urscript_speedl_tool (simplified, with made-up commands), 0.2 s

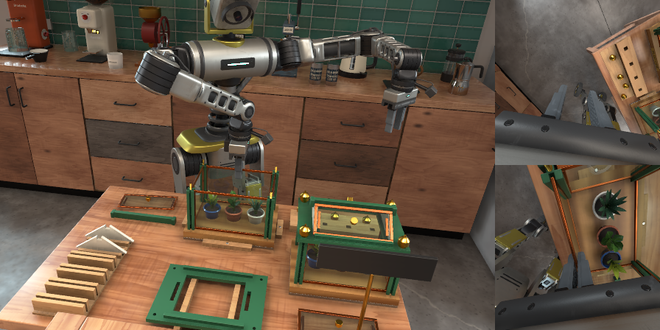R 0 597 1098, 0 100 0, -13 0 -99, 4. L 474 455 1183, 0 100 0, -78 0 -63, 36. Base. Camera 735, 2 46 89, 100 -5 0

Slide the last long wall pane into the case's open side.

right: speedl(in_tool([-0.001, -0.001, 0.005, -0.01, -0.01, 0.00]), a=5)
right: rq_move(154)
left: speedl(in_tool([0.000, 0.000, 0.000, 0.00, 0.00, 0.00]), a=5)
left: rq_move(171)
set_base([0.000, 0.000, 0.00])
